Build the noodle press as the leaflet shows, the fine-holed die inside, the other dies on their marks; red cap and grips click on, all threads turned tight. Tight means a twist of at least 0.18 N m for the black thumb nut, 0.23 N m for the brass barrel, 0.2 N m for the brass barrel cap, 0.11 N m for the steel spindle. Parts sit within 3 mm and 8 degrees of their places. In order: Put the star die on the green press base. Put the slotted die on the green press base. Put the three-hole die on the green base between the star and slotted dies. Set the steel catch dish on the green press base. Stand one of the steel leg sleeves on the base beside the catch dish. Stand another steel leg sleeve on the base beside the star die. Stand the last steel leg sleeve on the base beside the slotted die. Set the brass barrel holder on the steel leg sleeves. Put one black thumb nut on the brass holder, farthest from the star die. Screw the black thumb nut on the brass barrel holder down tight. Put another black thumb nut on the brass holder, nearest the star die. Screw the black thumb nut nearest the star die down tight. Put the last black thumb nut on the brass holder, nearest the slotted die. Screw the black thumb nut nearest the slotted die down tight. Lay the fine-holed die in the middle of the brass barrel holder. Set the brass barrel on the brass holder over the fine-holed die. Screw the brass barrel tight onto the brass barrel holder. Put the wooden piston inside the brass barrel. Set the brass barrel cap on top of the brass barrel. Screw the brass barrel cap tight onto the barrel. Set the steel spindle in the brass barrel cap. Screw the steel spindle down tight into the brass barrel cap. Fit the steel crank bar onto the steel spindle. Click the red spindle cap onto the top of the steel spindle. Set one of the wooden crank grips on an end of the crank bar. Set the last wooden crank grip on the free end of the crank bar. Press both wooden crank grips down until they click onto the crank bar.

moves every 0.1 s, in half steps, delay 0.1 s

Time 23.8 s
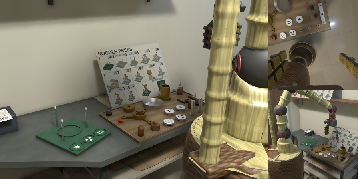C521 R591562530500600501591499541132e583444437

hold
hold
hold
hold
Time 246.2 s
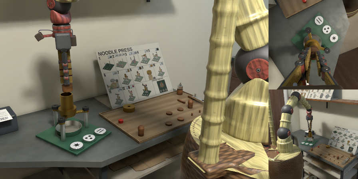C521 R434587494500600501527501404013e517469448

hold
R503496499499500502500
hold
hold
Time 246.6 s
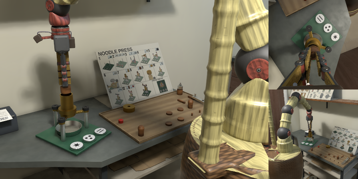C521 R433588495499600501527501404013e516470448

R504502499501500498500
R504506499
R503508499
R503506499
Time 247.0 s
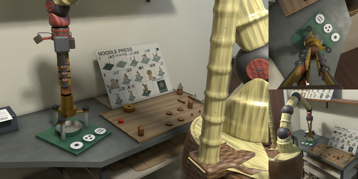C521 R434589495500600501527501404013e515471449

R504508499
R504510499
R504506499
R503500499
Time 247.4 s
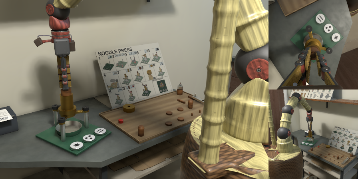C521 R434592495500600501527501404013e515472449

hold
hold
R503508499
R503518499
R504520499
